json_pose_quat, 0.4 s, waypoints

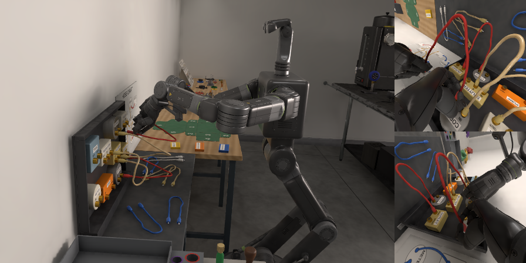R 585 114 1099, 72 0 -69, 0 100 0, 0, tips 17 37 106, 19 55 108, 7 45 62, -10 43 56, -22 42 51. L 592 261 1087, 72 34 -60, 1 87 50, 0, tips 17 -37 106, 19 -56 109, 7 -45 62, -10 -43 56, -22 -42 51. Base. Camera 317 1560 1513, 2 -96 -29, -100 -3 4
{"right": {"position": [0.585, 0.114, 1.099], "rotation": [0.392, 0.000, 0.920, 0.000], "gripper": 0.000, "thumb": [0.017, 0.037, 0.106], "index": [0.019, 0.055, 0.108], "middle": [0.007, 0.045, 0.062], "ring": [-0.010, 0.043, 0.056], "little": [-0.022, 0.042, 0.051]}, "left": {"position": [0.592, 0.261, 1.087], "rotation": [0.377, 0.104, 0.890, 0.236], "gripper": 0.000, "thumb": [0.017, -0.037, 0.106], "index": [0.019, -0.056, 0.109], "middle": [0.007, -0.045, 0.062], "ring": [-0.010, -0.043, 0.056], "little": [-0.022, -0.042, 0.051]}, "base": [0.000, 0.000, 0.000]}

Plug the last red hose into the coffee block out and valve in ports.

{"right": {"position": [0.585, 0.115, 1.098], "rotation": [0.390, -0.001, 0.921, 0.000], "thumb": [0.018, 0.044, 0.102], "index": [0.020, 0.048, 0.104], "middle": [0.007, 0.044, 0.063], "little": [-0.021, 0.040, 0.052]}, "left": {"position": [0.604, 0.261, 1.087], "gripper": 0.001, "thumb": [0.018, -0.045, 0.102], "index": [0.020, -0.048, 0.104], "middle": [0.007, -0.045, 0.063], "little": [-0.021, -0.041, 0.052]}}
